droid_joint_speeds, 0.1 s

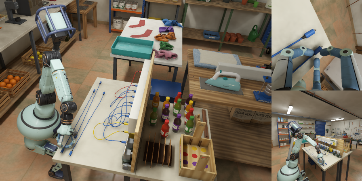R joints 45 -1 119 -28 32 129, 289 -392 20, 0 -55 -83, -86 -42 28, 20, tips 0 -18 133, 16 9 133, -16 9 133. Torso joints 30. Base. Camera 792 -1214 1165, -9 79 -60, 98 17 8

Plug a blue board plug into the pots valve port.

[-0.02, 0.08, 0.05, -0.13, -0.11, 0.16, 0.85, 0.000, 0.000, 0.000, 0.000, 0.000, 0.000, 0.000, 0.000, 0.000, 0.000, 0.000, 0.000, 0.00]
